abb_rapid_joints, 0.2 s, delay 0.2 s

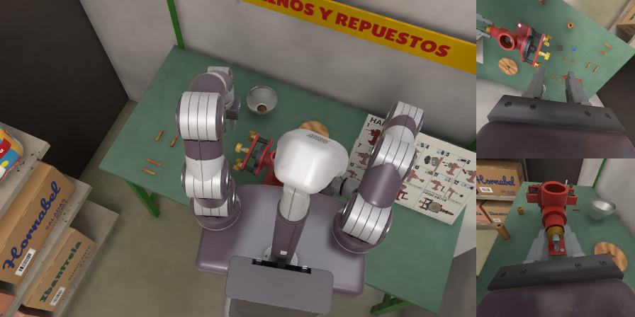R joints 17 68 32 117 -75 -77 125, 287 -38 162, 33 88 -34, 93 -25 26, 33. L joints 6 -5 16 127 0 42 -5, 315 214 383, -1 0 -100, 0 100 0, 42. Torso joints 816. Base. Camera -279 24 1515, 39 11 -91, 17 -98 -4
T_ROB_R: MoveAbsJ [16.6,68.5,32.5,116.5,-75.0,-76.8,125.5], vmax, fine, tool0;
T_ROB_R: g_MoveTo 32.9;
T_ROB_L: MoveAbsJ [5.6,-4.9,16.2,127.2,-0.3,42.0,-5.3], vmax, fine, tool0;
T_ROB_L: g_MoveTo 42.1;
Set_torso [816.2];
Set_base [0.0,0.0,0.0];

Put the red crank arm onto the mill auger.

T_ROB_R: MoveAbsJ [16.3,68.5,32.6,116.6,-74.6,-77.1,125.4], vmax, fine, tool0;
T_ROB_R: g_MoveTo 51.9;
Set_base [-0.1,-0.1,0.0];
